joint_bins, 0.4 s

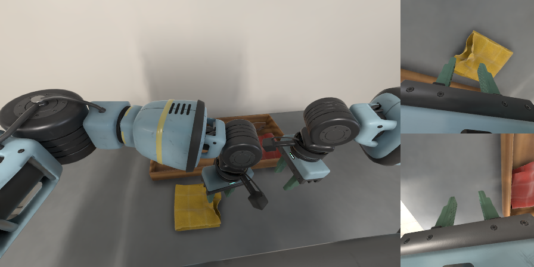R joints 125 66 -106 134 92 -83 -23, 355 -272 118, 1 1 -100, 100 0 1, 44. L joints 114 -4 -98 98 95 -87 -67, 340 -83 90, -3 11 -99, -20 97 11, 44. Torso joints 452. Base. Head -7 45. Camera 168 -10 509, 71 -9 -70, -12 -99 0

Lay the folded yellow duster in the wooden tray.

123 120 130 135 125 134 144 102 127 158 132 162 125 138 184 102 128 128 128 128 128 128
